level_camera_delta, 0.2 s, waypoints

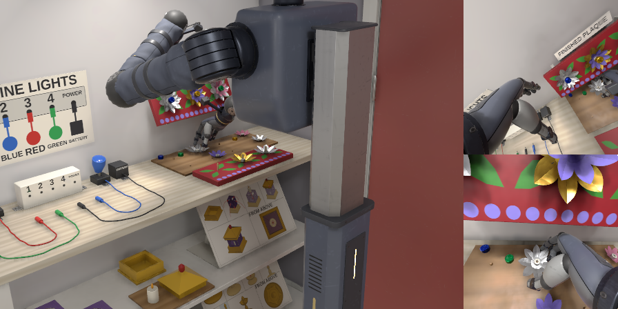R -137 648 1860, -44 88 -16, -35 0 94, 48, tips 16 3 125, 15 89 126, 6 44 73, -10 40 65, -21 39 59. L -231 369 1681, 0 100 0, 69 0 -73, 96, tips 15 12 123, 21 -106 124, 4 -106 125, -13 -107 122, -28 -104 102. Base. Camera 683, -1 35 94, 100 2 0

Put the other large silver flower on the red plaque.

R494510506500500500500t500497499i500504499m500500501r500500501l500500501 L500500500 B500500500
